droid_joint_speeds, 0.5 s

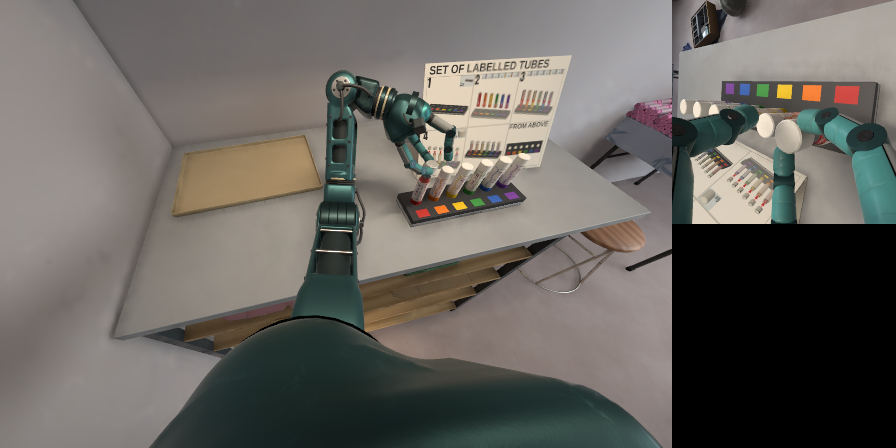R joints 22 61 78 -99 -104 -140, 425 -361 161, -44 -56 -71, 43 56 -71, 34, tips 0 -32 152, 18 11 155, -20 11 155. Torso joints 448. Base. Head -18 53. Camera 100 -23 484, 56 -19 -80, -32 -95 0

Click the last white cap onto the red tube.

[-0.01, -0.03, 0.00, 0.00, -0.01, 0.02, 0.87, 0.000, 0.000, 0.000, 0.000, 0.000, 0.000, 0.000, 0.000, 0.000, 0.000, 0.000, 0.000, 0.000, 0.00, 0.00]
